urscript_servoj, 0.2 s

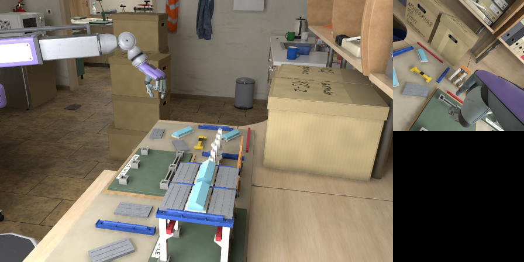R joints -32 94 178 -18 -61 31, 714 377 283, -1 0 -100, 100 9 -1, 12, tips 15 26 122, 15 69 123, 6 36 87, -9 31 78, -18 32 71. Torso joints 695. Base. Camera 1254 -822 673, -27 88 -38, 95 30 2
servoj([-0.5615, 1.6330, 0.178, -0.3080, -1.0660, 0.5398])
rq_move(222)
set_thumb([0.015, 0.026, 0.122])
set_index([0.015, 0.069, 0.123])
set_middle([0.006, 0.036, 0.087])
set_ring([-0.009, 0.031, 0.078])
set_little([-0.018, 0.032, 0.071])
set_torso([0.695])
set_base([0.000, 0.000, 0.0000])

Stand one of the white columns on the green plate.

servoj([-0.4946, 1.5965, 0.212, -0.2727, -1.0037, 0.4718])
rq_move(220)
set_thumb([0.015, 0.025, 0.122])
set_index([0.015, 0.071, 0.123])
set_ring([-0.009, 0.032, 0.078])
set_little([-0.017, 0.032, 0.071])
